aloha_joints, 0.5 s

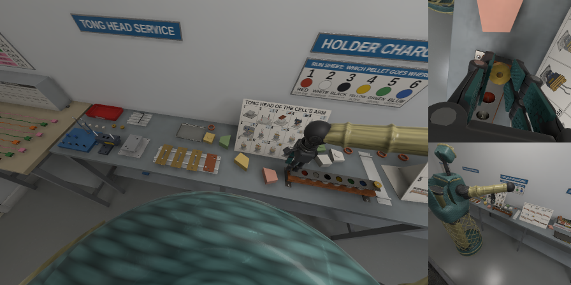R joints 111 57 47 129 -97 -64 -22, 541 -259 976, -2 -1 -100, 100 2 -2, 25. Torso joints 793. Base. Camera 120 15 1632, 57 14 -81, 23 -97 0
[1.933, 0.997, 0.821, 2.260, -1.691, -1.125, -0.379, 0.23, 0.793, 0.000, 0.000, 0.000]

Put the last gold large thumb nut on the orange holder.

[1.931, 1.001, 0.812, 2.259, -1.707, -1.121, -0.384, 0.20, 0.793, 0.000, 0.000, 0.000]
